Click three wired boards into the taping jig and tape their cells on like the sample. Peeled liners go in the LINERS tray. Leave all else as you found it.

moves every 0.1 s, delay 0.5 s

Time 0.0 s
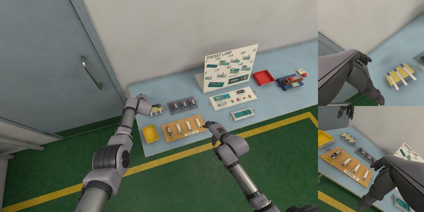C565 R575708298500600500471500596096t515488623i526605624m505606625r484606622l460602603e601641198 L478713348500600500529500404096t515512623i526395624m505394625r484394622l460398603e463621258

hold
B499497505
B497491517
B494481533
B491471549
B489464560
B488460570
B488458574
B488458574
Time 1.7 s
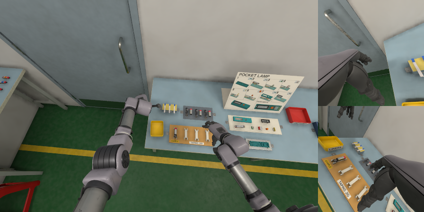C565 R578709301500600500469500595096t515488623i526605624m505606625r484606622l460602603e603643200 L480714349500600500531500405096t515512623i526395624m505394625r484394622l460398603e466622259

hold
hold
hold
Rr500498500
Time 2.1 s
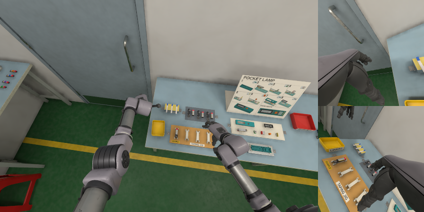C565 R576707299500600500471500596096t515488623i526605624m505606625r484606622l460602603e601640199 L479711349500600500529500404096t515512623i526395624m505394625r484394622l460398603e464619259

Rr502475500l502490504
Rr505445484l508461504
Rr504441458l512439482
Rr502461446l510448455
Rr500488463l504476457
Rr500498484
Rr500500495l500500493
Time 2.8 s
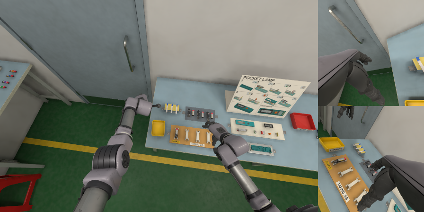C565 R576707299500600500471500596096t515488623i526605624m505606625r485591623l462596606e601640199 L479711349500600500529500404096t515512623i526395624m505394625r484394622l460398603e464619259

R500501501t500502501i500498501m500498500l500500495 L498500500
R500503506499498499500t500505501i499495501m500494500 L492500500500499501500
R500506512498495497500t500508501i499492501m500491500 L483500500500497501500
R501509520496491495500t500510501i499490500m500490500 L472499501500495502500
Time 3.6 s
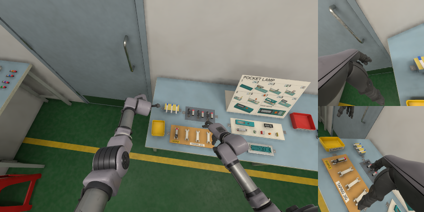C565 R576708301501600499469501595096t515491624i526601626m505602625r489540566l473538559e601640200 L477711349499600500530500405096t515512623i526395624m505394625r484394622l460398603e464620258

R493500536495481497500t500511500i499489500m500489500 L445494494500491505500
R492495534496481499500t500511500i499489500m500489500 L446493492500492505500
R490491533497481500500t500510500i499489500m500489500 L447492490500492505500
R489488532497481502500t500509500i499494500m500495500 L449489489500492505500
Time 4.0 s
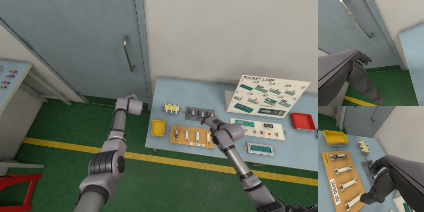C565 R576712311509599493454511588069t515505624i524588626m505589625r489540566l473538559e598645214 L460710349495600500539502408096t515512623i526395624m505394625r484394622l460398603e460625254

R488485532498481503500t500503500i499494500m500495500 L451489488500492505500
R488481530499481504500t500503500m500496500 L457490488500493505500
R486479528500481505500t500501500m500499500 L466491490500495504500
R486477527501481505500t500510498i500495499m500496499r500500499l500500499 L477494493500497503500
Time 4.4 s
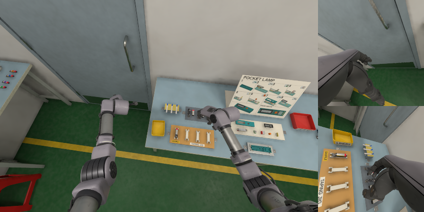C565 R574712326514598489432518572042t515518624i523575626m505575625r489540566l473538559e593647234 L437708347489599499550505413096t515512623i526395624m505394625r484394622l460398603e452629250

R486476526502482506500t500501500i500500499m500499500r500499500l500500501 L485495496500498502500
R487475524503483507500t500501500i500501500r500500501l500500501 L494498498
R488475521503484507500r500500501 L498500499
R489477519503486506500
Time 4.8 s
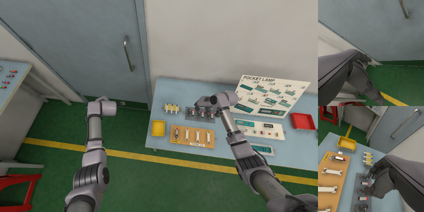C565 R569705338513599490415516550029t515524625i522567626m505568625r489540566l473538559e588644252 L418703342482598498558509419096t515512623i526395624m505394625r484394622l460398603e446633244

R491484514503489505500
R494496508502493503500
R498507503
R499508501500499500500
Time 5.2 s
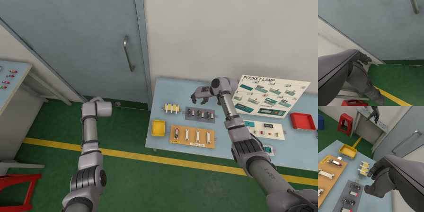C565 R563695349506600496404506527025t515527624i522567625m505567625r489540566l473538560e584638266 L413702340480598497560510420096t515512623i526395624m505394625r484394622l460398603e443634242

hold
R500500500
hold
hold
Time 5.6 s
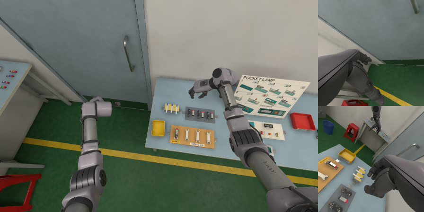C565 R559691354500600500401500513026t515527624i522567626m505567625r489540567l473538560e582633274 L413702341480598497560510420096t515512623i526395624m505394625r484394622l460398603e443634242

R500503500e500503500 L500503500e500504499
R500509500e500509500 L500509500e500509499
R500515500e500515500 L500515499e500516499
R500520500e500520500 L500520500e500520500
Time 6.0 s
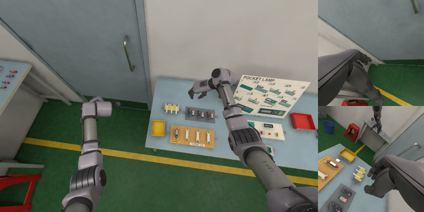C565 R559692354500600500401500513026t515527624i522567626m505567625r489540567l473538560e581633275 L413702341480598497560510420096t515512623i526395624m505394625r484394622l460398603e443634243

R500524500e499522501 L500524500e500521501
R500528500e498522501 L500528500e500521502
R500525500e499522501 L500525500e500521501
R500524500e500522500 L500524501e500522501
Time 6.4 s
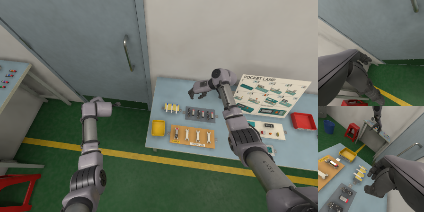C565 R559693354500600500401500513026t515527624i522567626m505567625r489540567l473538560e581633275 L413703340480598497560510420096t515512623i526395624m505394625r484394622l460398603e443634242

R500522500e500522500 L500522500e500522500
R500522500e500522500 L500521500e500523499
R500521500e500522500 L500521500e500523499
R500521500e500522500 L500522500e500522500
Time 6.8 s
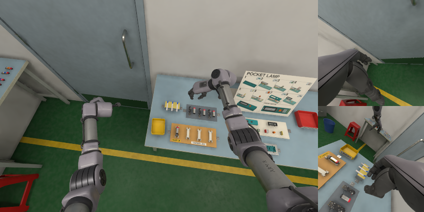C565 R560696355500600500401500511026t515527624i522567626m505567625r489540567l473538560e582633277 L413705339480598497561510421096t515512623i526395624m505394625r484394622l460398603e445634242

R500522500e500522500 L500523500e500522500
R500523500e500522500 L500522500e500522500
R500522500e500522500 L500521500e500522500
R500521500e501522500 L500520500e500522499
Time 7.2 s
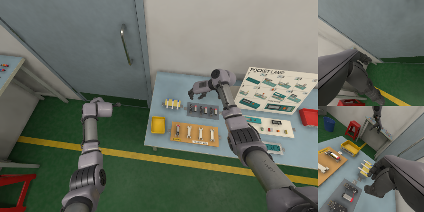C565 R559697354500600500401500513026t515527624i522567626m505567625r489540567l473538560e580634275 L412706341480598497559510420096t515512623i526395624m505394625r484394622l460398603e442635243

R500521500e500522500 L500521500e500522500
R500521500e501522500 L500521500e500522500
R500521500e500522500 L500522500e500522500
R500521500e501522500 L500521500e500522500
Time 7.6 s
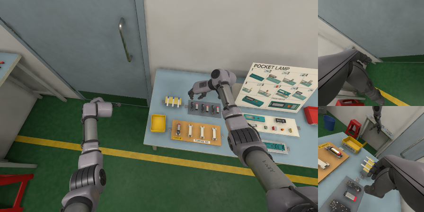C565 R555696355500600500401500513026t515527624i522567626m505567625r489540567l473538560e576634276 L409706341480598497560510421096t515512623i526395624m505394625r484394622l460398603e439635243

R500518500e501522499 L500518500e500522499
R500514500e502520499 L500514500e501522498
R500507500e502512499 L500508500e501514498
L500502500
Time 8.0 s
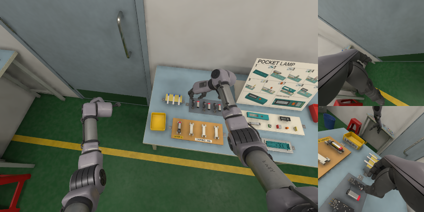C566 R556697352500600500401500513026t515527624i522567626m505567625r489540567l473538560e577635273 L410706338480598497560510420096t515512623i526395624m505394625r484394622l460398603e440636240

hold
hold
hold
hold
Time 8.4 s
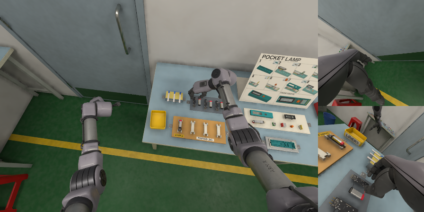C566 R558695355500600500401500512026t515527624i522567626m505567625r489540567l473538560e580635276 L411705340480598497560510421096t515512623i526395624m505394625r484394622l460398603e442636242

hold
hold
hold
R499506498
R498512496500501500500
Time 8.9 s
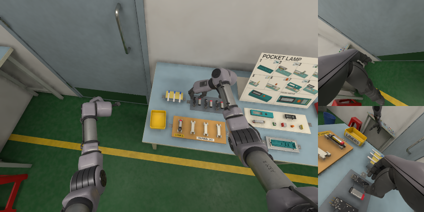C565 R551696356500600500401500511026t515527624i522567626m505567625r489540567l473538560e574637277 L405705339480598497561510422096t515512623i526395624m505394625r484394622l460398603e437638241

R498516495
R499515496
R500513499
R500511500
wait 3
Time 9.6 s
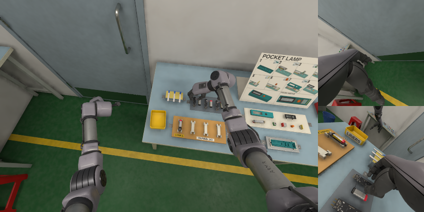C565 R551700354500600500401500512026t515527624i522567626m505567625r489540567l473538560e574638276 L405706339480598497561510422096t515512623i526395624m505394625r484394622l460398603e437638241

Rt500503500i500496500m500496500
Rt500505500i499494500m500495500
Rm500495500
Rt500504500i499494500m500495500
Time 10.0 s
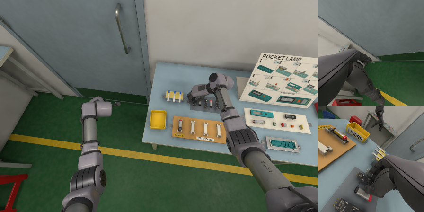C565 R551704354500600500401500512025t515527624i522567626m505567625r489540567l473538560e572638276 L405706339480598497561510422096t515512623i526395624m505394625r484394622l460398603e437638241

Rt500504500i499494500m500495500
Rt500499500i500498500m500499500
Rt500504499i500498499m500498499r500500499l500500499
Rt501509497i500496498m500497498r500500497l500500497
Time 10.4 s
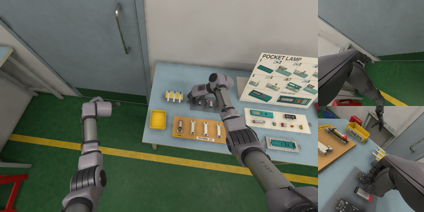C565 R551704354500600500401500512018t515530624i522563626m505563625r489540567l473538560e572638276 L405706339480598497561510422096t515512623i526395624m505394625r484394622l460398603e437638241

Rt501513496i500495497m500495497
Rt501511497r500500497
Rt501511497i499493498m500494498r500500497l500500498
Rr500500497l500500498
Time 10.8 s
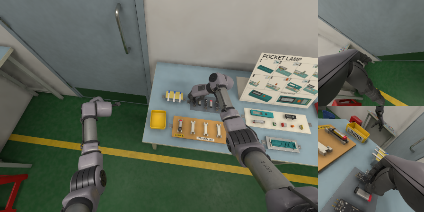C565 R550704354500600500401500512015t515530625i522560626m505561626r489540567l473538560e572638276 L405706339480598497561510422096t515512623i526395624m505394625r484394622l460398603e437638241

Rr500500497l500500498
Rr500500497l500500498
hold
R501497500r500501497l500501498
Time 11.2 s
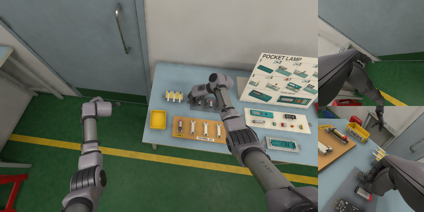C565 R551704354500600500401500512013t515533624i522560625m505561625r489540563l473538557e572638276 L405706339480598497561510422096t515512623i526395624m505394625r484394622l460398603e437638241

R501491500
R500482500
R500474500r500501499l500501498
R500471494
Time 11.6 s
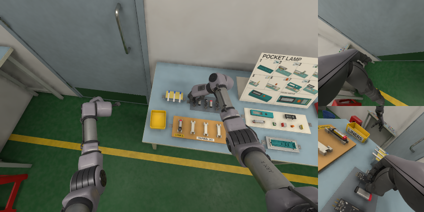C565 R551704354500600500401500512013t515533624i522560626m505560625r489540559l473538554e572638276 L405706339480598497561510422096t515512623i526395624m505394625r484394622l460398603e437638241

R500471484
R499480469r500501499l500501499
R499491455
R498500447499500501500
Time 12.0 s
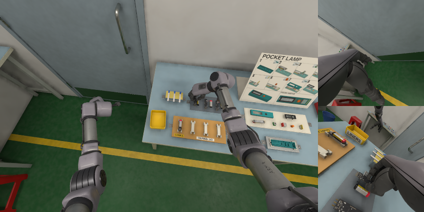C565 R551699354500600500401500512013t515532624i522560625m505560625r488541557l473539553e574638275 L405706339480598497561510422096t515512623i526395624m505394625r484394622l460398603e437638241

R498503445
R499503446
R499502450
R499504458
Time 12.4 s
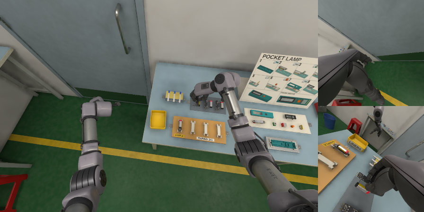C565 R551689345501600501401500512013t515532624i522560625m505560625r488542556l472540551e581641268 L405706339480598497561510422096t515512623i526395624m505394625r484394622l460398603e437638241

R498508468
R499514480
R499518491
R497518498
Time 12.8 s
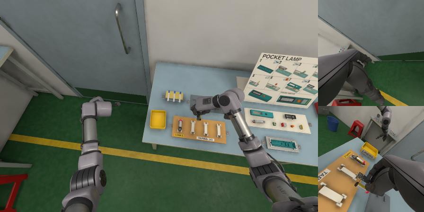C565 R550689323500600500401500512013t515532624i522560625m505560625r488543556l472540551e593646248 L405706339480598497561510422096t515512623i526395624m505394625r484394622l460398603e437638242

R494514501
R493510501
R492508501
R491506501
